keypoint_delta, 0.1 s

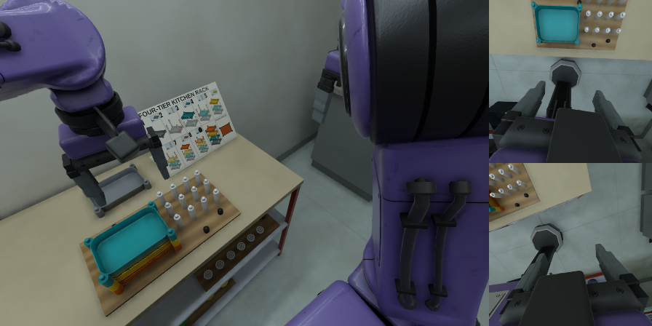R 205 258 435, 0 100 0, 84 0 55, 94. L -190 283 240, 0 100 0, 84 0 55, 94. Base. Head -33 45. Camera 732, 0 70 71, 100 0 0

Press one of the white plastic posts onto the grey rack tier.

R500500499 L500500499500499501500499501 B498500429
